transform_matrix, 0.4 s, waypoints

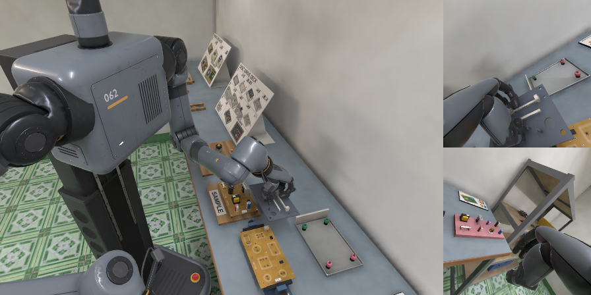R 423 -304 142, 29 -7 -96, 95 -14 29, 34, tips 17 22 124, 26 72 125, 6 72 125, -13 40 67. L 459 146 129, -1 -3 -100, -64 -77 2, 9, tips 17 -28 108, 25 -62 111, 6 -45 63, -14 -43 56. Base. Camera 514 -408 714, -32 74 -60, 92 39 0
right matrix: 0.156 0.945 0.287 0.423 0.987 -0.141 -0.070 -0.304 -0.025 0.294 -0.955 0.142; gripper: 0.034; thumb: 0.017 0.022 0.124; index: 0.026 0.072 0.125; middle: 0.006 0.072 0.125; ring: -0.013 0.040 0.067
left matrix: 0.767 -0.642 -0.006 0.459 -0.641 -0.767 -0.027 0.146 0.012 0.025 -1.000 0.129; gripper: 0.009; thumb: 0.017 -0.028 0.108; index: 0.025 -0.062 0.111; middle: 0.006 -0.045 0.063; ring: -0.014 -0.043 0.056
base: 0.000 0.000 0.000

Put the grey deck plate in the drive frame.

right matrix: 0.155 0.945 0.286 0.424 0.988 -0.141 -0.070 -0.304 -0.026 0.294 -0.956 0.142; ring: -0.013 0.041 0.066
left matrix: 0.762 -0.648 -0.011 0.612 -0.648 -0.761 -0.027 0.167 0.009 0.027 -1.000 0.108; gripper: 0.000; thumb: 0.021 -0.048 0.098; index: 0.024 -0.043 0.099; ring: -0.013 -0.043 0.057
